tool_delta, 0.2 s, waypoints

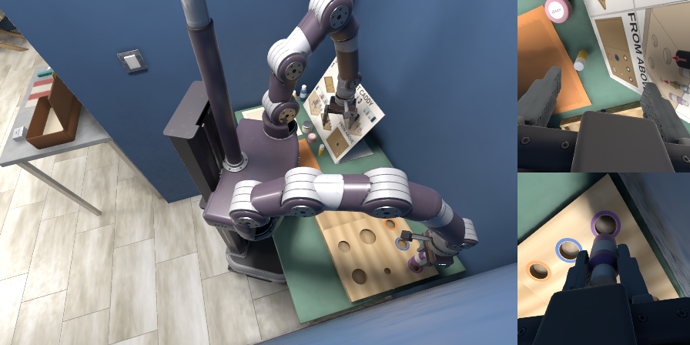R 467 847 204, 10 99 -1, -15 1 -99, 32. L 274 788 744, 0 100 0, 97 0 -24, 94. Base. Camera 973, -6 84 54, 100 7 0

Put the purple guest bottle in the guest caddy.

R513498518500501500495 L528463496500500503500 B501500499
